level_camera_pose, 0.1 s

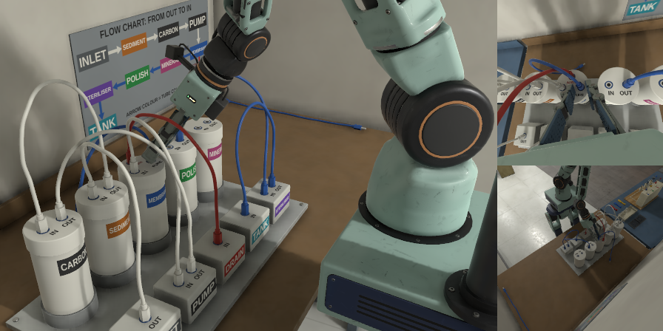R -170 419 837, -59 80 12, 24 3 97, 27. Base. Camera 626, 0 48 88, 100 -1 0
R458605459441580512524503597027 B500500500

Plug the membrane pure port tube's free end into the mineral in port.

R458605459441580512524504597028
